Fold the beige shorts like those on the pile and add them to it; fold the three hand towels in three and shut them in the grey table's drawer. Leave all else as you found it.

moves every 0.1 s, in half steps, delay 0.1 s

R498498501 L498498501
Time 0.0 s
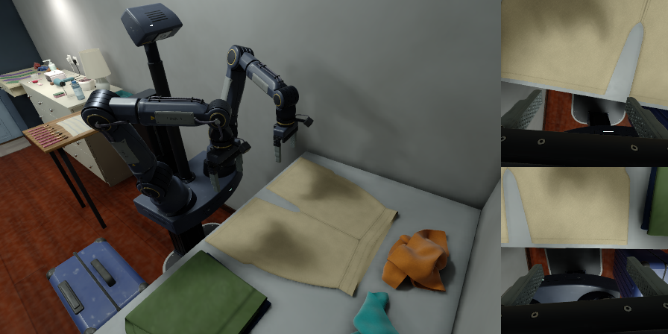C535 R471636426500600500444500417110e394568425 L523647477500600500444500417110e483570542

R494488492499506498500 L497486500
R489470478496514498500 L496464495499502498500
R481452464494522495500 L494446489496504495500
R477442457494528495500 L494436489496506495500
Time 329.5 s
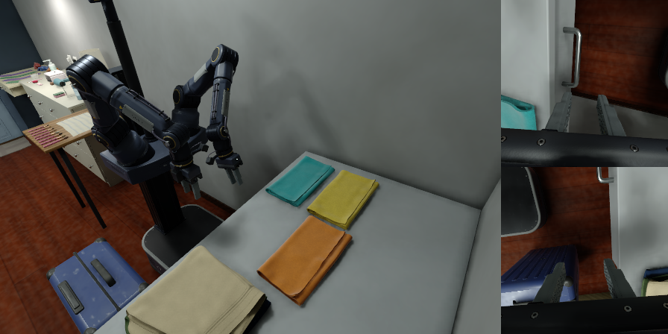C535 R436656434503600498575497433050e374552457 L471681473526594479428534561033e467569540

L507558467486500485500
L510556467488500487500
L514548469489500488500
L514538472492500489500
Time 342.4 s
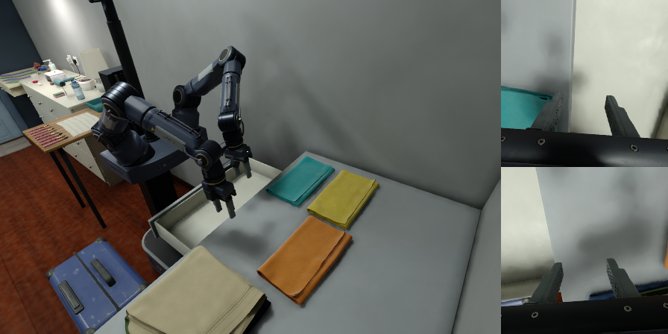C535 R466665417511599490575485435057e395572450 L481667470514598488426519564055e474573547

R517506490 L563502460500500500503
R516506491499500498500 L561504461
R516504491499502498503 L555502463500502500500
R514504492 L550502467
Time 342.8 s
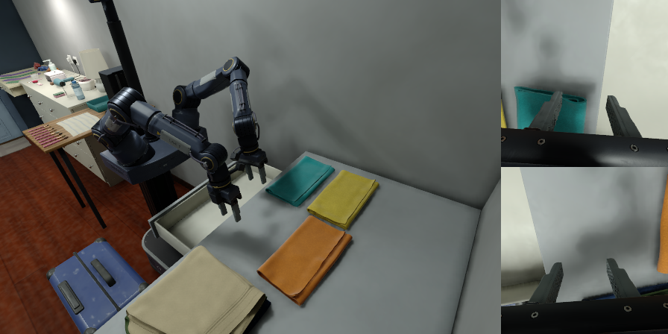C535 R471667414512599489575484436057e398576450 L495667461514598488426518564058e477583541

R512504493 L550504467
R511504494499500498500 L545504471500500500500
R509502496 L541504474500500500503
R504500499 L524502485
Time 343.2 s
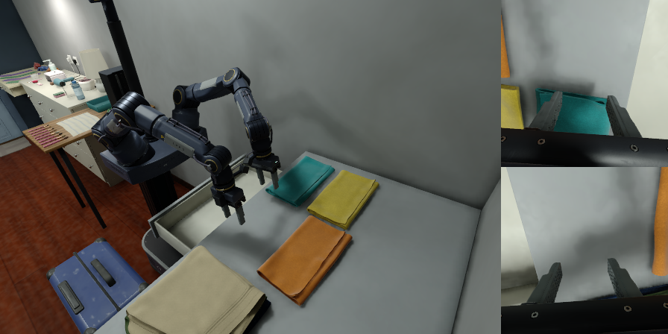C535 R474668412513599489574483435060e400579449 L506668454513599489426517565058e476591534

L506498495
hold
R498498501
hold
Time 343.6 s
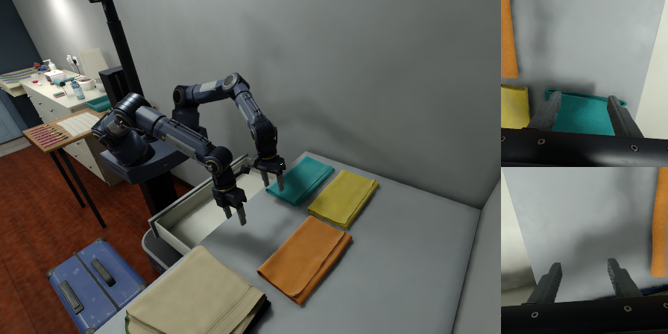C535 R475669412513598489574483435060e401580449 L509669451513598489426517565061e476594531

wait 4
L497498502
hold
hold
hold
B503499500
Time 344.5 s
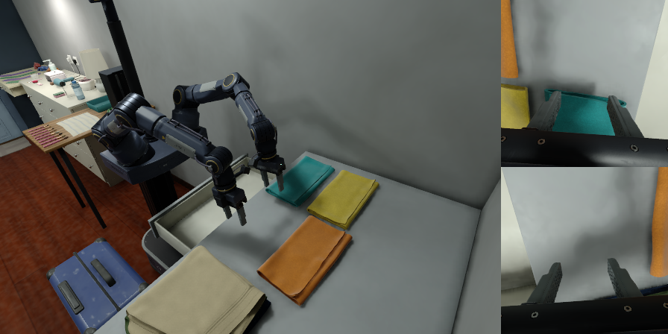C535 R475669412513599489574483435060e401580449 L509669452513598489426517565061e476594531

B513497499
B526493499
B538490498
B547487498
